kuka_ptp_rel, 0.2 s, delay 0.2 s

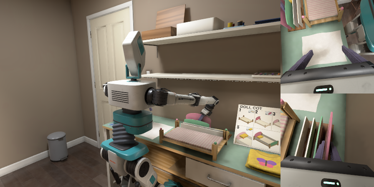R joints 78 18 -79 14 -70 84 -100, 636 -229 54, -1 50 -87, 100 3 1, 22. L joints 82 62 -77 133 -80 73 -20, 330 120 177, 0 -42 -91, -100 0 0, 128. Torso joints 330. Base. Camera -780 -841 610, 72 67 -18, 67 -74 -4

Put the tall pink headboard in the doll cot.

R: PTP_REL {A1 -0.01, A2 0.06, A3 0.00, A4 0.11, A5 0.00, A6 -0.02, A7 0.05}
R: GRIP(0.5)
